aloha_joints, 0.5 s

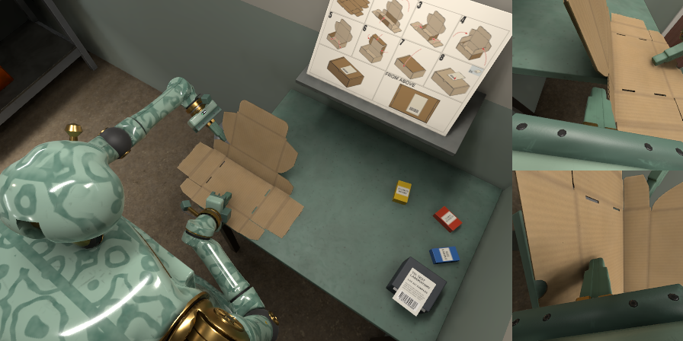R joints 27 9 -70 104 -10 -81 -6, 445 55 642, 78 23 -58, 56 16 81, 0. L joints 60 22 -26 43 124 -109 -65, 604 190 670, -9 -82 -56, -99 10 1, 0. Torso joints 177. Base. Camera 195 -341 1669, 33 32 -89, 58 -81 -8
[1.041, 0.382, -0.454, 0.752, 2.160, -1.903, -1.139, 0.00, 0.465, 0.162, -1.224, 1.819, -0.180, -1.414, -0.096, 0.00, 0.177, 0.000, 0.000, 0.000]

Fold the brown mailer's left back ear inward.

[0.807, 0.627, -0.541, 1.438, 1.950, -1.666, -0.763, 0.00, 0.468, 0.159, -1.219, 1.804, -0.163, -1.413, -0.101, 0.00, 0.175, 0.000, 0.000, 0.000]
